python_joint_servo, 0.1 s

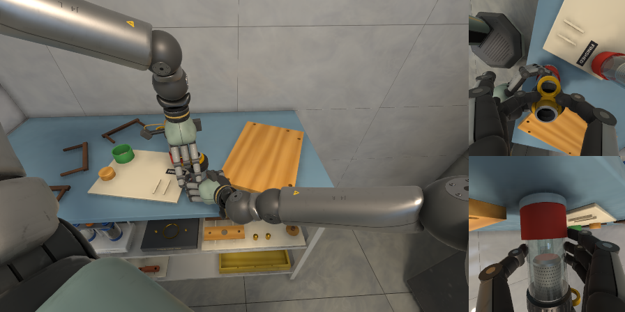R joints 88 -9 -118 93 2 -32 11, 451 359 876, 35 84 -41, -92 38 0, 54, tips 0 -38 145, 23 39 146, 0 34 146, -23 32 146. L joints -20 134 13 120 -56 30 7, 434 378 963, -3 -2 -100, 71 70 -4, 21, tips 0 22 129, 23 -86 141, 0 -16 131, -23 -86 141. Torso joints 652. Base. Camera 126 44 1384, 64 36 -68, 49 -87 0
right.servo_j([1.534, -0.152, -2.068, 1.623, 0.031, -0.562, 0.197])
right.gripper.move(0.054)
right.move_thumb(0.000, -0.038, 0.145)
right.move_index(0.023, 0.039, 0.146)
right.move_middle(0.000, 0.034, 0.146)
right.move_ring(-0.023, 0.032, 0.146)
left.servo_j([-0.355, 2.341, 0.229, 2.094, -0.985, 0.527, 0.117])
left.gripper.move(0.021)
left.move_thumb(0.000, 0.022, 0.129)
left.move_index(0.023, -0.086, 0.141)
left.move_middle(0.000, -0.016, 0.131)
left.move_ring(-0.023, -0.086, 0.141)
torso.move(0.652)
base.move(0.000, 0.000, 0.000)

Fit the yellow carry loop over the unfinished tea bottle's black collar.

right.servo_j([1.532, -0.150, -2.070, 1.624, 0.041, -0.562, 0.194])
right.gripper.move(0.040)
right.move_thumb(0.000, -0.006, 0.136)
right.move_index(0.023, 0.024, 0.144)
right.move_middle(0.000, 0.014, 0.141)
right.move_ring(-0.023, 0.012, 0.140)
left.servo_j([-0.364, 2.337, 0.226, 2.094, -0.980, 0.517, 0.118])
left.gripper.move(0.006)
left.move_thumb(0.000, 0.019, 0.128)
left.move_middle(0.000, -0.011, 0.129)
